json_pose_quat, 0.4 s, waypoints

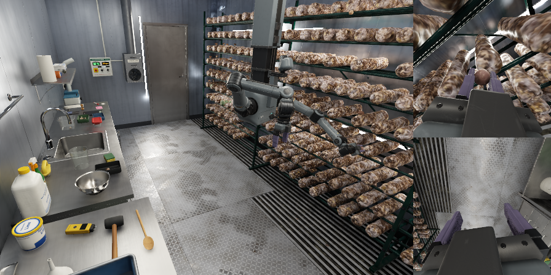R 435 -385 1269, 0 0 -100, 0 -100 0, 94. L 662 518 1019, 29 95 -13, 66 -30 -69, 32. Base. Camera 1019 -1498 1823, -67 62 -41, 67 74 2
{"right": {"position": [0.435, -0.385, 1.269], "rotation": [0.000, -1.000, 0.000, 0.000], "gripper": 0.094}, "left": {"position": [0.662, 0.518, 1.019], "rotation": [0.563, -0.729, -0.185, -0.342], "gripper": 0.032}, "base": [0.000, 0.000, 0.000]}

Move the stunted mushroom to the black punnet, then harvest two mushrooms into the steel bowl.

{"left": {"position": [0.679, 0.359, 1.044], "rotation": [0.385, -0.817, -0.285, -0.320], "gripper": 0.031}}
